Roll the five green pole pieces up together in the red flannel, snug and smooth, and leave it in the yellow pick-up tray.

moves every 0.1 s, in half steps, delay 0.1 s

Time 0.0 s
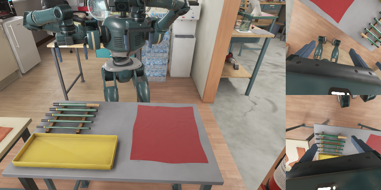C533 R415586460501600500595499530110e355549501 L495573468499600499405499470110e552531517

hold
R500494500 L500494500
R500480500e500482500 L500480500e500482500
R500466500e500464500 L500466500e500464500
R500460500e500456500 L500460500e502456499
R500470500e500466500 L500468500e502466499
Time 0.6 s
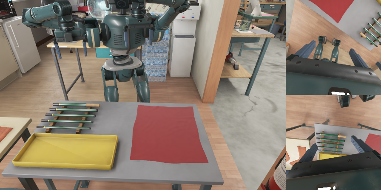C533 R415581460501600500595499530110e355545501 L495568468499600499405499470110e552527517

R500484500 L500484500e500482500
hold
hold
hold
hold
hold
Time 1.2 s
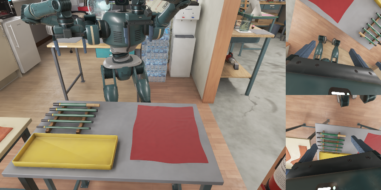C533 R415578460501600500595499530110e355540501 L495565468499600499405499470110e552522517

B503503497
B510507492
B518513485
B525519478
B531524472
B537527468
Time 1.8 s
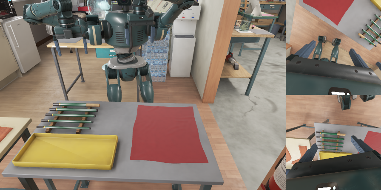C533 R417578458501600500596499527110e359540501 L498565462499600499404499474110e557522508

B542530464
B546533461
B548535459
B548535458
B547534458
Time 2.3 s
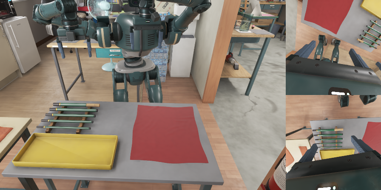C533 R425578448501600500599499513110e373540499 L505565442499600499401499487110e570522480

B546533460
B543531463
B539528466
B533524471
B527520476
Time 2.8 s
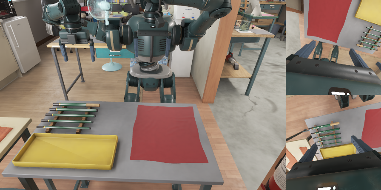C533 R431578437501600500600499499110e387540495 L510565419499600500400499501110e579522448

B520515482
B512510489
hold
hold
hold
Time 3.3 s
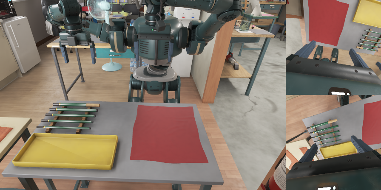C533 R433578433500600500600500493110e392540493 L510565410499600500400499507110e581522435

hold
hold
hold
hold
R496510502500516500460e495516498 L515510504500516500460
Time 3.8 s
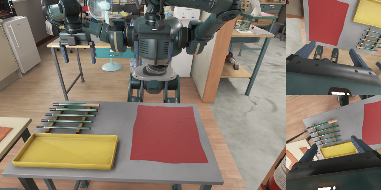C533 R433578433501600500600499494110e392540493 L510565411499600499400499507110e581522435

R491520504500530500460e488532499 L535522507500532500460
R486532507500538500460e486542503 L555536511500538500460
R480540510500538500460 L565546515500538500460
R478548511500538500460 L573550517502538499460
R477552512500538500461 L576550518502538499460
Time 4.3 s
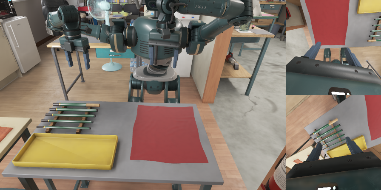C533 R430585435501600499594499466072e389548494 L522573413499600499406499535075e593527434

R477552512500538500500 L575548516500538500460
R476552514501538502500 L573548517500540500464e574534515
R475552512501538502500 L573548517502540499500e572534520
R475552512500538500500 L576550518502538499500e571538523
R477552512500538500500 L576550518502538499500
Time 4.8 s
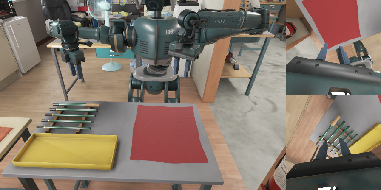C533 R424599438500600500576500435038e387559500 L542586418499600500425499566030e614536437

R478552513500536500500 L573550517500538500500
R477552512500536500500 L573550517500538500500
R478554511500538500500 L573548517502538499500
R480554510500538500500 L573548517501538497500
R482554509501538502500 L575550516499538498500
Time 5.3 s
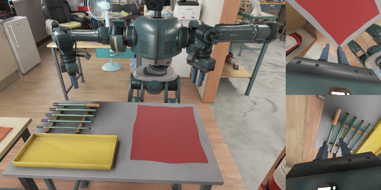C533 R418613441501600500550499413038e386569507 L562600422499600500452499588026e632548446

R484554508501538502500e500512518 L575550516500538500500
R487556509498538501500e500506518 L573548517502538499500
R489554505498536501500 L573548517502538499500
R493550504500536500500 L571548516500540500500
R498538501500538500500 L558538514500540500500
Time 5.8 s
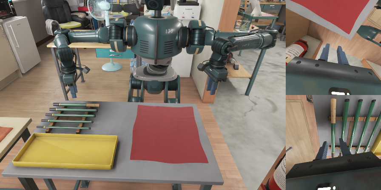C533 R414628442500600500517500401038e386572512 L582613426500600500485500599026e646559462

R500528500500536500500 L543528510500536500500
R500516500500522500500 L523514506499522498500
L508506503
L502500499500502500500
hold
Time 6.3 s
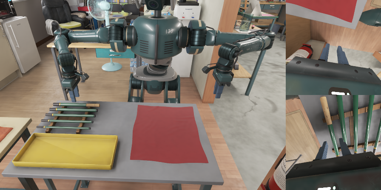C533 R414633442500600500496500400038e386572511 L590618428500600500506500600026e651564472

hold
R500522500
R501544502
R501552502
R501544502500498500474
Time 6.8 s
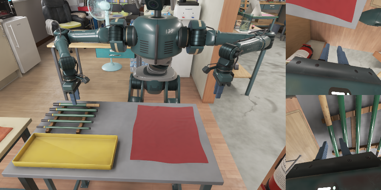C533 R414639443500600500497500400038e386572511 L590618428500600500506500600026e651564472

R500530500
R500514500
R500504500
hold
hold
R506466499500502500494
